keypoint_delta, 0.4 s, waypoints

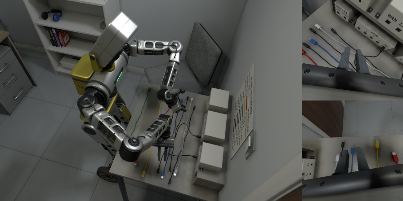R 72 1148 500, -4 76 -64, -100 0 7, 20. L 216 1135 817, 64 76 11, 18 0 -98, 16. Base. Camera 1285, 1 79 61, 100 -1 0

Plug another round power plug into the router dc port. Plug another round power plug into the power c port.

R507576496469500498472500512 L510499542486501570457501557 B500500500
